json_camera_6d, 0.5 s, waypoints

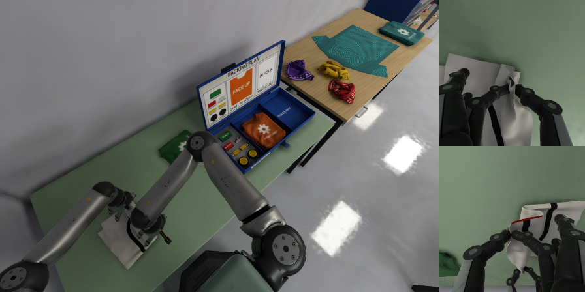R -279 358 883, -19 42 89, -63 64 -43, 0, tips 0 -11 144, 23 78 145, 0 7 144, -23 78 145. L -449 282 964, -18 38 91, 63 -66 40, 2, tips 0 12 143, 23 -77 145, 0 -8 144, -23 -78 145. Base. Camera 1053, 3 -52 -85
{"right": {"position": [-0.279, 0.358, 0.883], "rotation": [0.753, 0.642, -0.144, -0.631, 0.643, -0.435], "gripper": 0.000, "thumb": [0.000, -0.011, 0.144], "index": [0.023, 0.078, 0.145], "middle": [0.000, 0.007, 0.144], "ring": [-0.023, 0.078, 0.145]}, "left": {"position": [-0.449, 0.282, 0.964], "rotation": [-0.753, -0.646, 0.124, 0.634, -0.660, 0.403], "gripper": 0.002, "thumb": [0.000, 0.012, 0.143], "index": [0.023, -0.077, 0.145], "middle": [0.000, -0.008, 0.144], "ring": [-0.023, -0.078, 0.145]}, "base": [0.000, 0.000, 0.000]}

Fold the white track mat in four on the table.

{"right": {"position": [-0.233, 0.313, 0.933], "rotation": [0.771, 0.622, -0.135, -0.610, 0.662, -0.436], "gripper": 0.000, "thumb": [0.000, -0.004, 0.141], "index": [0.023, 0.078, 0.145], "middle": [0.000, -0.001, 0.141], "ring": [-0.023, 0.078, 0.145]}, "left": {"position": [-0.425, 0.260, 0.991], "rotation": [-0.774, -0.624, 0.108, 0.606, -0.682, 0.409], "gripper": 0.000, "thumb": [0.000, 0.002, 0.139], "index": [0.023, -0.078, 0.145], "middle": [0.000, 0.007, 0.137], "ring": [-0.023, -0.078, 0.145]}, "base": [0.000, 0.000, 0.000]}
